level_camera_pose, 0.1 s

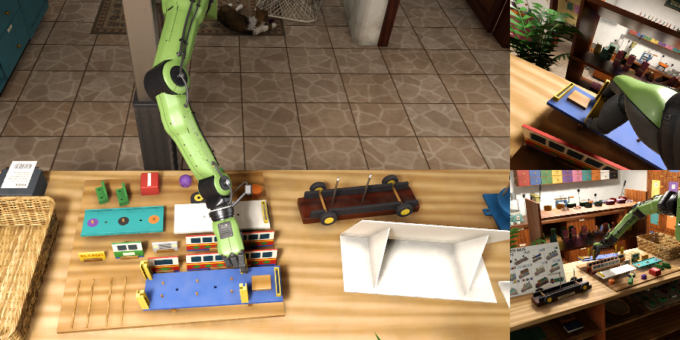R 15 1072 697, 28 94 -17, 10 -21 -97, 5, tips 17 33 124, 16 61 125, 7 45 62, -10 43 56. Base. Camera 1172, 3 72 70, 100 -4 0
R504768424528594483510479403005t500500500i500500500m500500500r500500500 B500500500

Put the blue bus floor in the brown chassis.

R504766424528595482510479403000t500512496i502488496m500500501r500499501
